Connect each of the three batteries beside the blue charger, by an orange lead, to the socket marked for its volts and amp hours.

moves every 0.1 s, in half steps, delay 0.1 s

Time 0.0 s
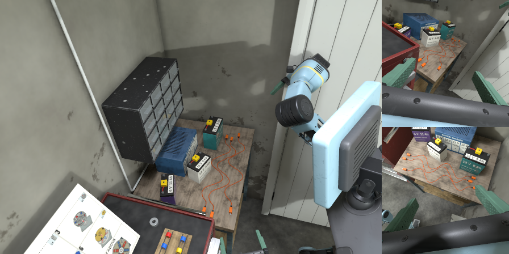C540 R585674486436576496477486596110e578638424 L522709351493528596599488511110e558730239

hold
B500502500
B500506502
B500512504
B501518505
B501523506
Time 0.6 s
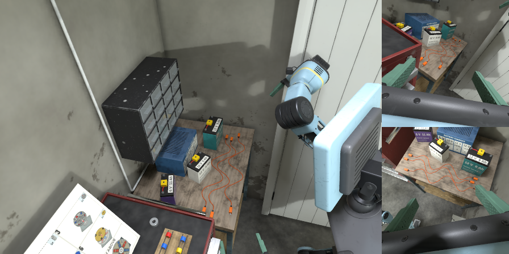C540 R584674482436576495476487596110e577638421 L522709347492528596599488512110e558730236

B501527508
B501530509
B501533509
B500535510
B500535510
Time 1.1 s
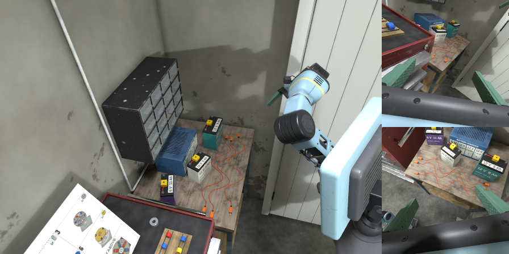C540 R576674464436576493473486595110e572638404 L519709327489528595598488515110e558730219

B501533510
B501531509
B501529508
B501526507
B500521506
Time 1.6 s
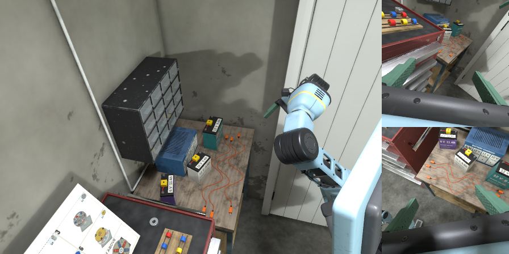C540 R569674444436577491470486594110e566638383 L516709305486528595598488518110e560730198

B500515505
B500510503
hold
hold
hold
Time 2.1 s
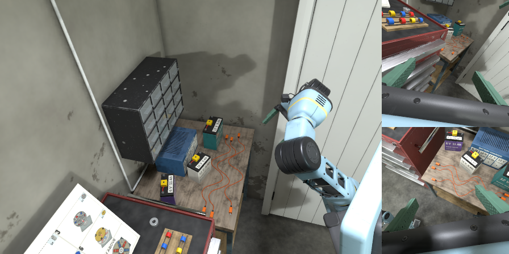C540 R567674437436577490469486594110e565638374 L516709297484528595597488520110e561730189

hold
hold
hold
hold
hold
R500498500 L500498500
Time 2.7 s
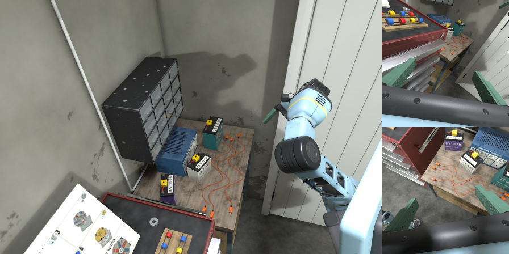C540 R567674437436576490469486594110e565638374 L516709298484528595597488520110e561730189

R500490500e504488498 L500488500e500494504
R502478500e506476497 L500476500e501486506
R502466500e506466499 L500466500e503474506
R502458500e506462499 L502458500500500502500e501466506
R500448500500500502500e508460497 L500448500e499462506
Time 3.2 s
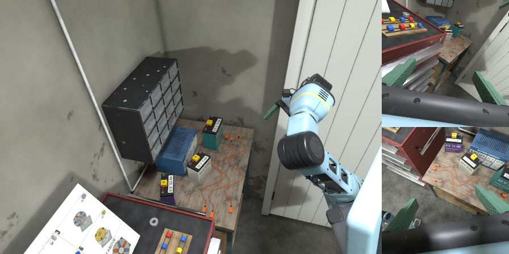C540 R567668437436576490469486594110e566634374 L516702298484528595597488520110e561727190

R500450498e508460497 L500450500e497462506
R500456500e506462497 L500454500e502462504
R500460500e504464498 L500460500e504462504
R502458500e504462498 L500458500e504460502
R502458500e506460497 L500456500e504460502
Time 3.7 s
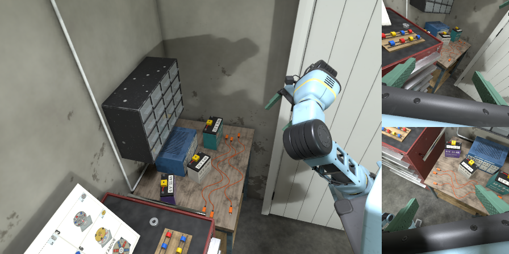C540 R567655437436576490469486594110e568623373 L516689298484528595597489520110e561716192

R500458500e508460497 L500456500e504460504
R500460500e506460497 L500460500e506460503
R500460500e506460497 L502460500500500502500e508458501
R502460500500500502500e508458497 L502460500e508458503
R502458500e508458497 L500458500e508456503
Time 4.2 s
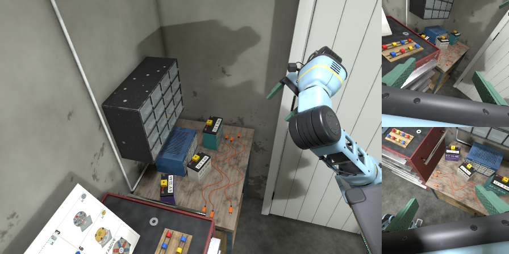C540 R568643437436576490469486594110e570611373 L516677298484528595598490520110e562705192

R500458500e511458495 L500456500e508454503
R500460500e511460493 L500460500e510456503
R500464498e509462493 L500466500e512460505
R498466500e509462493 L500466500e513458505
R498472500500500498500e509466493 L500474500500500498500e517460506
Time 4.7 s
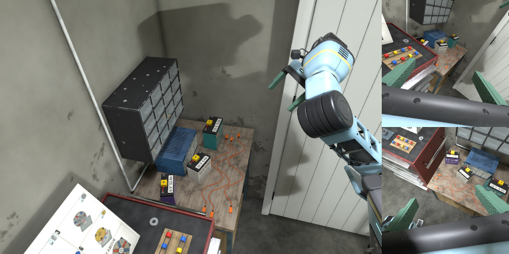C540 R568632437435575490469486594110e573600372 L516666298484528595598490520110e564693194

R496484502e505474494 L498488500e519470506
R494498501500500498500 L496502502500500498500e512488505
L496506502
R498502500
R502494500500500500500
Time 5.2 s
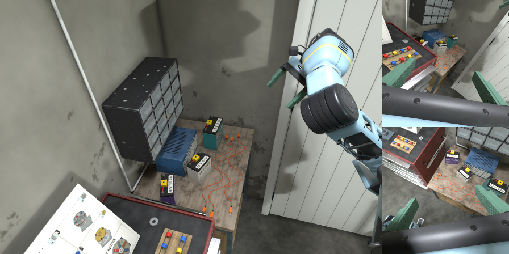C540 R567630437436577490468486594110e573595370 L516665298485528595597488519110e568687195

L502494498
R502498500
R502500500
R504502502502502498500
R507504509503504494500
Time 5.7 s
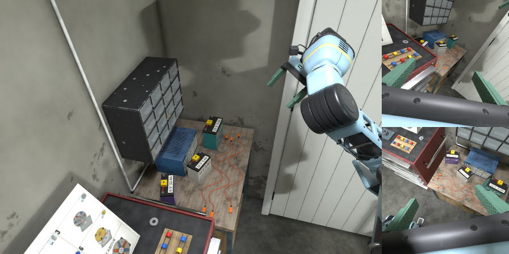C540 R567630437437577490469486594110e573595371 L516664298484528595597488520110e568687195

R509508513503506492500
R512514517505508488500
R518518522506512485500
R523518527508514483500
R527520529510514479500
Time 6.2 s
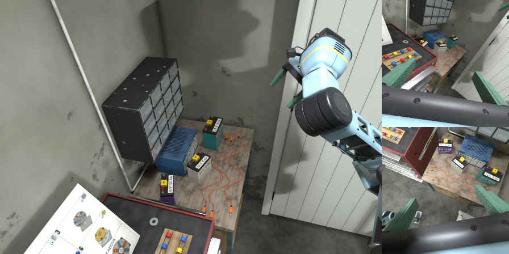C540 R571633442445584499475485596110e571598371 L516664298484528595597488520110e568687195

R533522532511516475500
R538520536513518471500
R546518539515520469500
R552514540518520466500e470546513
R556508540520522462500
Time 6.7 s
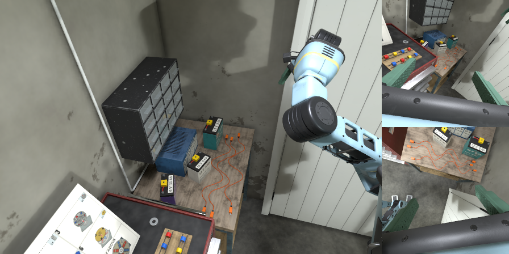C540 R581639451470594517487478597110e566605374 L516664298484528595597488520110e568687195

R560500541522522460500
R566492539525522456500
R570482538527524453500
R569468534529524451500
R565454527532522447500
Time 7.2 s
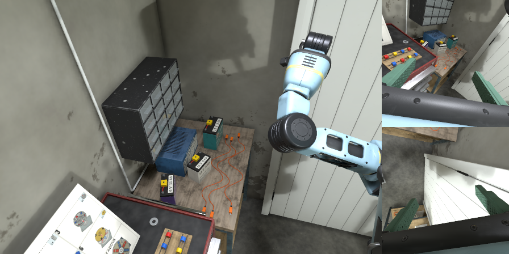C540 R601635463520588543495457590110e557623379 L516664298484528595597488520110e568686195

R562440521534520443500 L500500500
R553426516536520442500
R539412508537518440500
R525400497539516436500
R505390487541514434500
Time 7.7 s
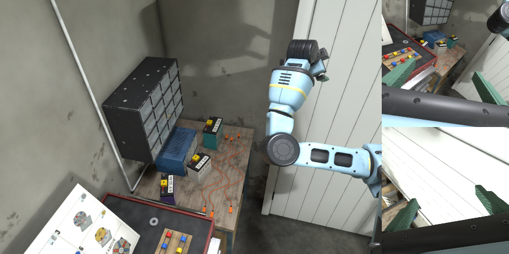C540 R613616466565550558481437575110e554639382 L516664298484528595597488520110e568686195

R482386478544512432500
R463386470544510428500
R442390464544506428500
R422400459544502428500
R408414456544500426500
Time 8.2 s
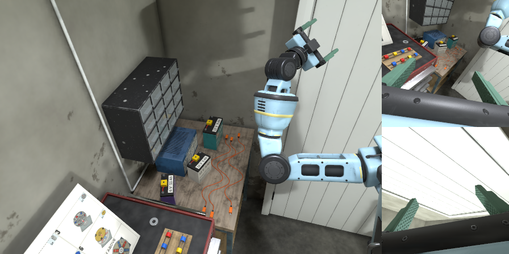C540 R603585458578475557443435550110e555664387 L516664298484528595597488520110e568686195

R398432457544496426500
R392450458544492426500
R388468458542488428500
R388486458538486428500
R390502454536484429500
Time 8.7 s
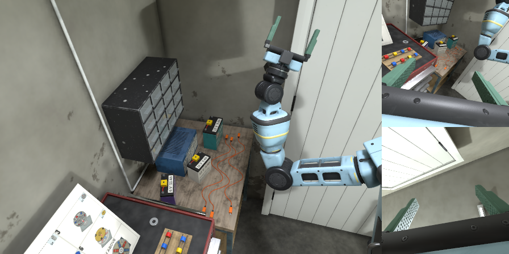C540 R573571445534413537407473524110e566689398 L516664298484528595597488520110e568686195

R391520450534482429500
R391540446532482427500
R390558440530482427500
R394578436528482427500
R398600435526484424500e587524554
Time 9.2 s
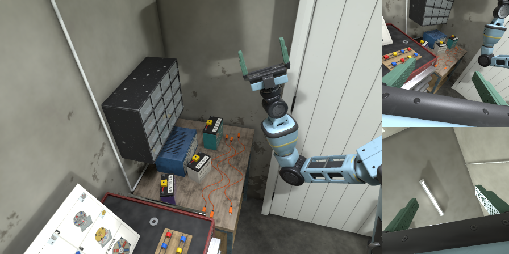C540 R542582430465407508407536509110e587704413 L516664298484528595597488519110e568686195

R407620432525486422500e581516549
R419636431525488422500e581506547
R431652434526490422500e578496545
R445666436528494423500e570490542
R458676443534500425500e558488536
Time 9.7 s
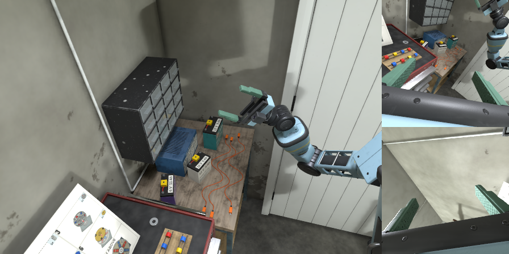C540 R519620412412456484454587517110e609708425 L516664298484528595597488520110e568686195

R471680453540506430500e547486529
R484680462547510435500e538486522
R495674475555514442500e524488517
R503654488560516450500e513492511
R508626497557514460500e504496504
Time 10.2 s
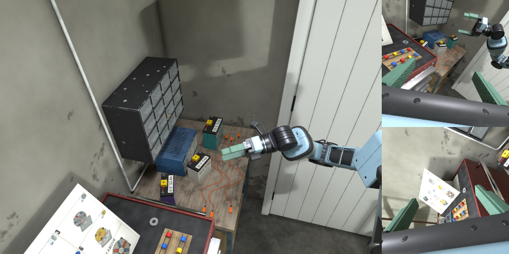C540 R514669402403522490513581558110e622706432 L516664298484528595597488520110e568687195

R514596502554512470500e500496500
R516580504549510475500e498500500
R517564506547508479500e496502498
R517552506544508483500
R519542506540508484500
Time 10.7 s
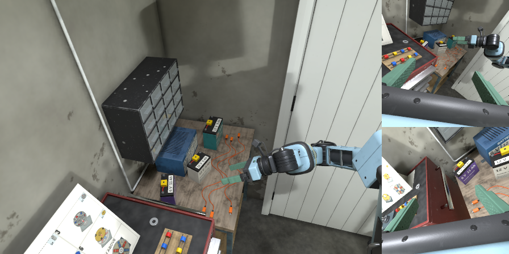C540 R518693403412544517536538585110e622706432 L516664298484528595597488520110e568687195

R521538506538508486500
R521528506533508490500e497506494
R522522504531506489500e497508494
R524520503529506489500
R522514504527506493500
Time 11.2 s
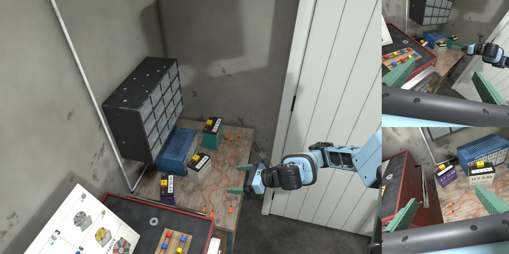C540 R524702404419544539544503590110e621706432 L516664298484528595597488520110e568687195

R520512504523506494500
R518510504521506494500
R518508502519504494500
R516504502515504496500
R514504502512504497500
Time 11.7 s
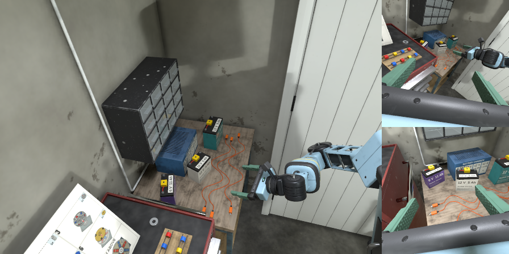C540 R529705405423539551548482586110e621707431 L516664298484528595597488519110e568687195

R510502499510504499500
R508502499508502499500
R506502501506502499500
hold
hold
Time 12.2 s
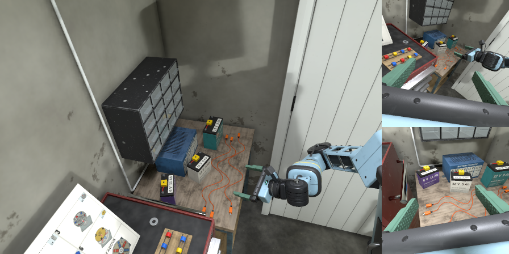C540 R532705405425536556550474583110e621707431 L516664298484528595597488520110e568687195

hold
B502499500
B511494501
B523487502
B536481503
B545476504
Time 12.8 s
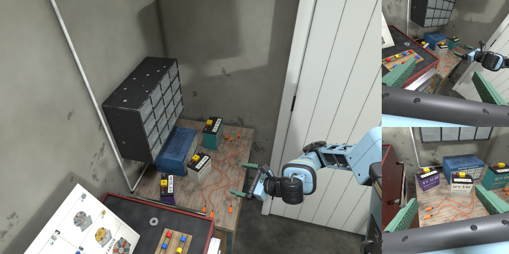C540 R526705409425535556550475583110e616707433 L510664301484527595597489520110e564687198

R496504504 B549473504
B548474504
B543477504
B534482503
B522488502
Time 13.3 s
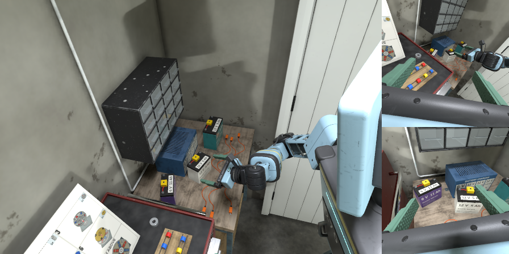C540 R499706424424536555549475584110e590707449 L485664316483528594597488521110e541687212

L506498497500500500500
L509496495
hold
hold
hold
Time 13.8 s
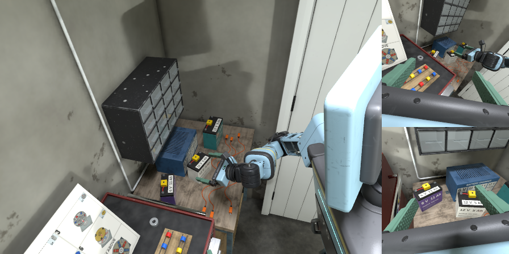C540 R496705425424535555548475584110e585707452 L483664316482528594597488522110e536687215

hold
hold
hold
hold
hold
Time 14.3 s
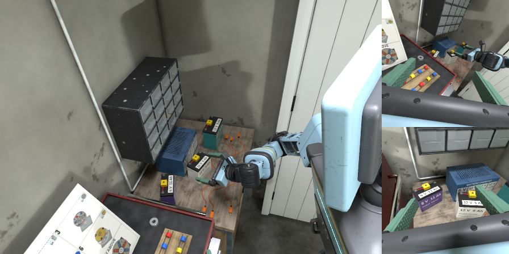C540 R496705425424536555548474584110e584707452 L482664317482528594597488522110e536687215

R499506512492504499475
R500510522484510500500
R499514528478516500500
R499518528472518499500
R499520528470520499500
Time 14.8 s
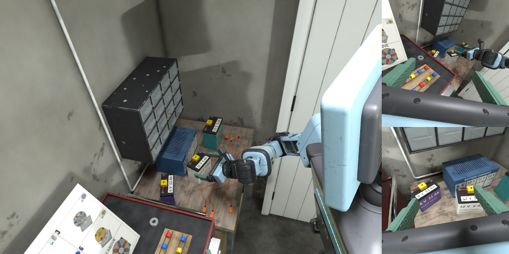C540 R495708431430545556557488581090e586708452 L482664317482528594597488522110e536687215

R499522528468522501500
R499522528468520501500
R499520526470520499500
R499520526470520499500
R499520526468520501500
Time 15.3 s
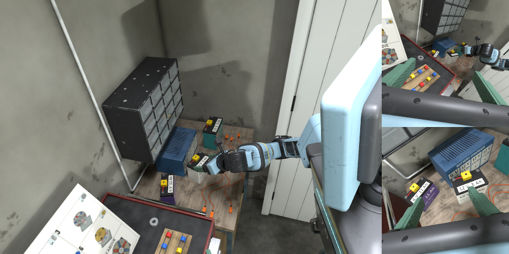C540 R495713438440560553571509570085e586711449 L482664317482528594597488522110e536687215

R499522526468520501500
R499522526470520499500
R501520524470520499500e496516481
R501518524470520499500e496516479
R501518524468522499500
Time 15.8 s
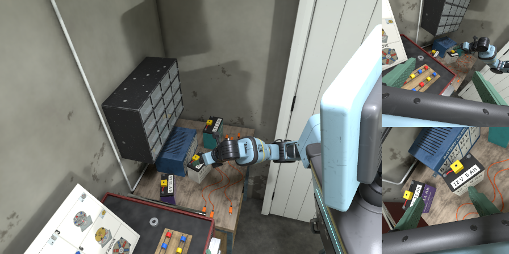C540 R495719445450575543583527549085e586714446 L482664317482528594597488522110e536687215

R501516526468522501500
R501520524470520501500
R501518524470520499500
R501514524470520499500
R501514526470520501500
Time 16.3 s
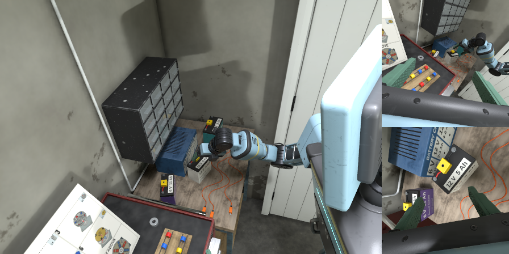C540 R495724452458586527590537522085e584717441 L482664317482528594597488522110e536687215

R503516525468520501500
R503514525470520499500
R501512524470520499500e481504488
R501512526468520501500e479504488
R503512526470520501500
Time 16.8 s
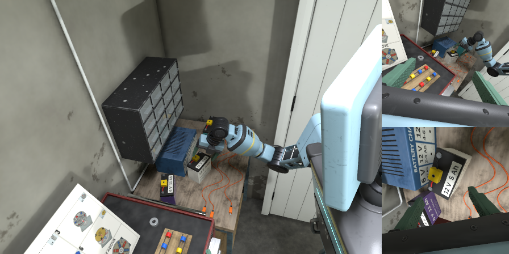C540 R496728459462592508592539492085e581718438 L482664317482528594597488522110e536687215

R503510525470520499500e491492509
R501508524470520499500e501482526
R499508526470520499500e508478533
R501508526470520501500e502482520
R499508526468520501500e498486516
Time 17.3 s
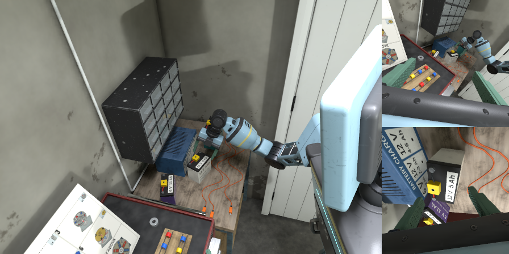C540 R496731466462592488588531464085e580715442 L482664317482528594597488522110e536687215

R495510524468520501500e498484518
R494514521470520499500
R491510513478516500500
R490512503484512500500
R494506499490506501500
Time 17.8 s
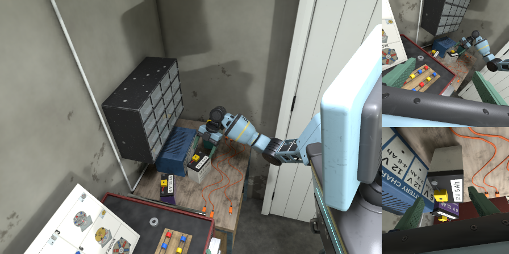C540 R494734471458586471579519442085e577712445 L482664317482528594597488522110e536686215

R498502500
hold
R500500500
R500500498500500498500
R495510493495500491500
R489520487491498487500
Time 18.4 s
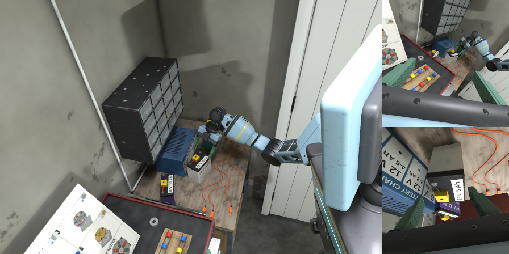C540 R494734471458585469578517440085e576712444 L482664317482528594597488522110e536687215

R488530483488498483500
R488536479486498482500
R484542478491498489500
R482546478
R484542480
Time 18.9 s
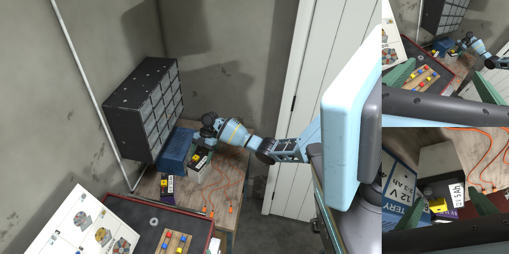C540 R490743466470587460581500441085e569709444 L482664317482528594597488522110e536686215

R488534483
R493518491
R498508498
hold
R500500498500500500460
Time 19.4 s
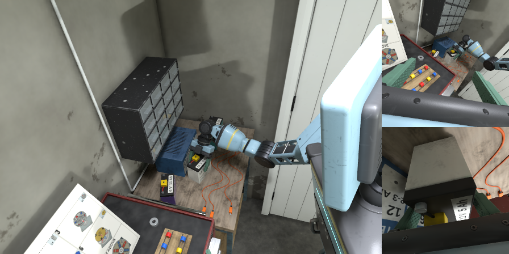C540 R488750463470587460581500441085e568711441 L482664317482528594597488522110e536686215

R500500498500500500460
R500500500500500500460
R500500502500500500490
R500500502500500500490
R500500502500500500490
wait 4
R500486498
R501474492
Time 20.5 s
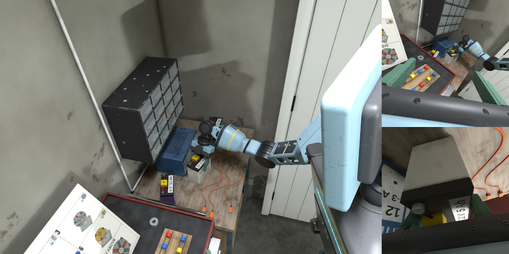C540 R488750462470587460581500441070e568711441 L482664317482528594597488522110e536687215

R497466470500494500500
R491460449500488502500
R485454434500482502500
R479460429500478502500
R470472428500474502500e463498474
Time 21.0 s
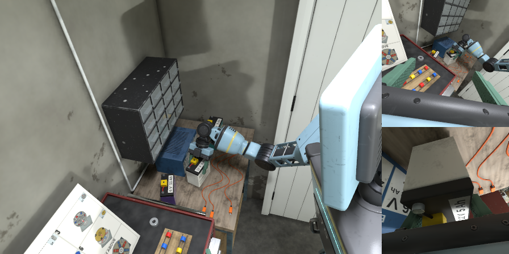C540 R486745452475587458585499448070e567713439 L482664317482528594597488522110e536686215

R465484430500474500500e457496471
R464494440500478502500e462490478
R470506457500482502500e469488485
R484516478e481492490
R492516495500498500500e492498495
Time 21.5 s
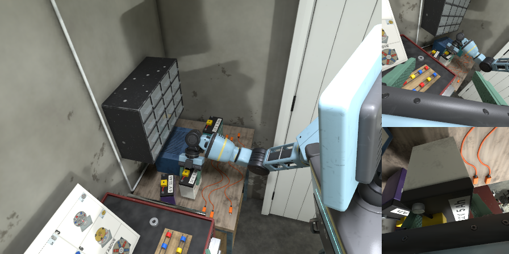C540 R477745434484587453595500468070e557711432 L481664317482528594597488522110e536686215

R498510502e498498500
R502504502
R502496502
R502492502
hold
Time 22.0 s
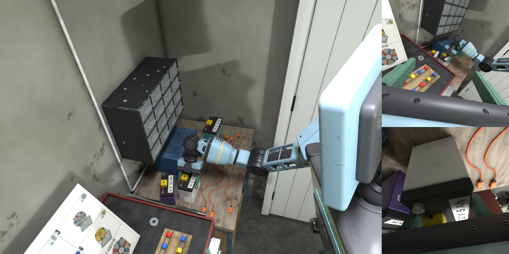C540 R476750434484587453595500469070e556711431 L482664317482528594597488522110e536686215

hold
R502502498500500500516
hold
hold
hold
R503492506
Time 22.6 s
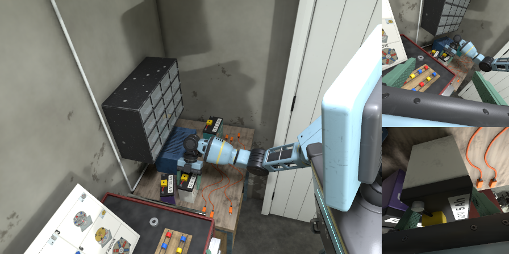C540 R476750434484587453595500469086e556711431 L482664317482528594597488522110e536687215

R508468519
R511448529504500502500
R514438534510502505500e520490534
R518438536517504510500e539488550
R520444540525504515500e552488556
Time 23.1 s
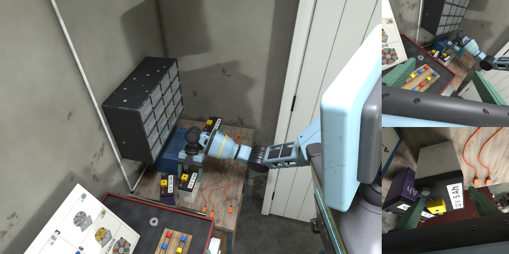C540 R478741439482588456595503468086e559709436 L482664317482528594597488522110e536687215

R519452548530504517512
R518462558530504517500
R513472568531506515500
R512484576533510510500
R512494578534514506500
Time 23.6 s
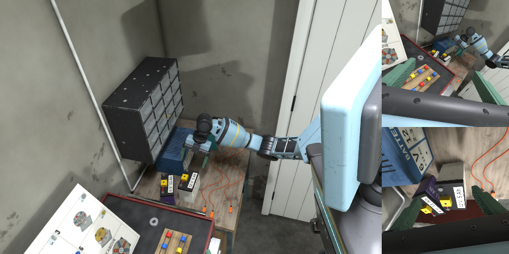C540 R483729454467593482591526468098e571707448 L482664317482528594597488522110e536687215

R512500578534514506500
R516502578534514504500
R518502578532514499500
R522504577529512491500e508486515
R526504573528512483500
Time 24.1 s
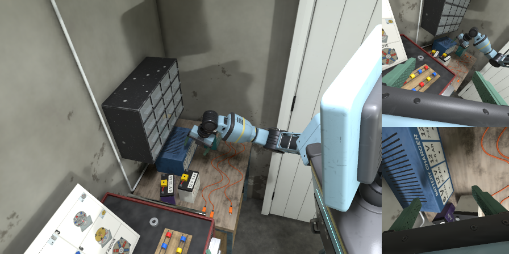C540 R487728476463592517585540467098e579704454 L482664317482528594597488522110e536687215

R531502570526512479500
R535498570525514477500
R537494568523512474500
R541490567523510472500
R543490563521508472500
